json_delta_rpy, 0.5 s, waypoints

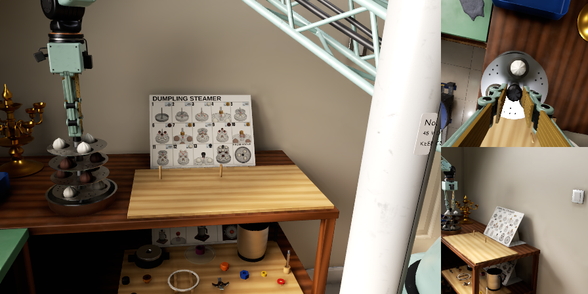R 812 647 246, 0 0 -100, 100 6 0, 32. Camera -272 401 546, 93 -16 -32, -16 -99 3

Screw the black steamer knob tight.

{"arm": {"position": {"x": 0.0, "y": -0.1, "z": -0.9}, "rotation": {"roll": 0.0, "pitch": 0.0, "yaw": -39.5}, "grip": 0.12}}
